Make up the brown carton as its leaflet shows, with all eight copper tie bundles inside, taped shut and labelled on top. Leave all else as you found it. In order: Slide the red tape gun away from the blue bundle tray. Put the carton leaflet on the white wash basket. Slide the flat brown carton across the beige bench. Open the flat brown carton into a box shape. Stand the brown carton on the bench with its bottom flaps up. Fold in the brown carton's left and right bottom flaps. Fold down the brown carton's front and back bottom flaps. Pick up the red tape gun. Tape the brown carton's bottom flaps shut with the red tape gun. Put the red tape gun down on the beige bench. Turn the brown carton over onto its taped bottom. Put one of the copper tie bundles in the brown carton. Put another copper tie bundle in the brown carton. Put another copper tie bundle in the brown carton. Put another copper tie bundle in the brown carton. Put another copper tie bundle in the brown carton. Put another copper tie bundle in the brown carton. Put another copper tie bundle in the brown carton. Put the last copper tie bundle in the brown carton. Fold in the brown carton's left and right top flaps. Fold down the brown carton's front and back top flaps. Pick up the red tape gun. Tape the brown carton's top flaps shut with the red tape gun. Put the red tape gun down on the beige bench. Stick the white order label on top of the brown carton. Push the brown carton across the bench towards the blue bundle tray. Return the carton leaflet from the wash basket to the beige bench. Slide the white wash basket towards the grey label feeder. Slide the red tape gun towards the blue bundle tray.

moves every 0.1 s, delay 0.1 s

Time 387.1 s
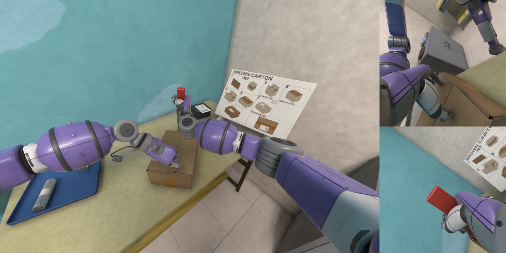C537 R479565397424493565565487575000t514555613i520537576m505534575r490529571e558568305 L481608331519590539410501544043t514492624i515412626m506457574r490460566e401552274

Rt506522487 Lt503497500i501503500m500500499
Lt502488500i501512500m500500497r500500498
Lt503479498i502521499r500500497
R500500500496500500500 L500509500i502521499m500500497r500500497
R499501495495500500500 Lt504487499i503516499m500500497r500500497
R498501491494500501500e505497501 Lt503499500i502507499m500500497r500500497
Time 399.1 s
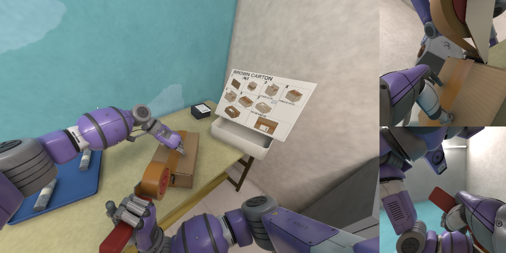C537 R456573279419449529556418512000t515557613i521539577m505534574r491527569e549599281 L484608348518593532412501547047t513496624i514412625m506456573r490460565e418552286

R501486515 Lt502492500i501504500m500500497r500500497
R501492511504500498500t503520487 Lt503495500i501502500m500500497r500500497
R501498507e501493509 Lt503497500i501501500m500500497r500499498
Rt501521487e500494508 Li501500501m500500499
Rt500520487 Lt503498501m500500501r500500501
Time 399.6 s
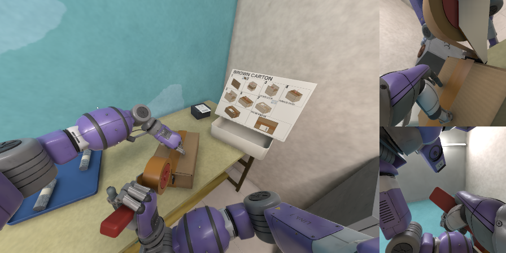C537 R457569284419450531556418513000t517557613i521539577m506534574r491527569e551597283 L484608348518593532411501546044t512494624i514415625m506456568r490459560e418552286

Rt499521487 Li501499500m500500502r500500502
R500500503t498521487 Lt503499501m500500503r500501503
hold
R500499504506499498500 Li501498500m500500502
R500498505507499498500 Lt503499500r500500501
